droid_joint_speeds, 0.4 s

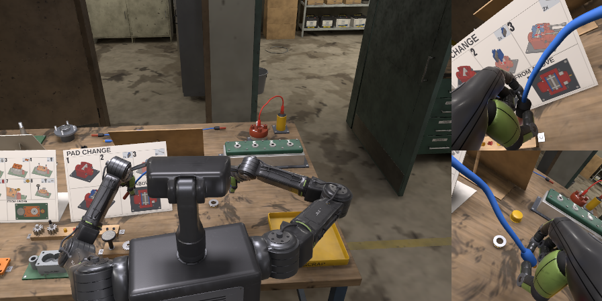R joints 79 55 -78 110 53 -65 68, 550 -201 183, 10 19 -98, 99 -8 8, 4, tips 16 34 106, 18 61 108, 6 45 63, -10 43 56, -22 42 50. L joints 55 22 -32 96 27 -98 40, 594 166 198, 3 -7 -100, -99 -12 -2, 6, tips 18 -33 106, 18 -64 107, 6 -45 63, -10 -43 56, -22 -42 51. Torso joints 467. Base. Camera -554 38 1106, 82 -17 -55, -20 -98 0

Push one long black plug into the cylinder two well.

[0.00, -0.07, 0.23, 0.24, 0.10, 0.04, 0.65, 1.00, 0.000, 0.000, 0.000, 0.000, 0.000, 0.000, 0.000, 0.000, 0.000, 0.000, 0.000, 0.000, 0.000, 0.000, 0.000, 0.06, 0.01, 0.48, -0.04, 0.41, 0.06, 0.06, 1.00, 0.000, 0.000, 0.000, 0.000, 0.000, 0.000, 0.000, 0.000, 0.000, 0.000, 0.000, 0.000, 0.000, 0.000, 0.000, -0.003, 0.000, 0.000, 0.000]
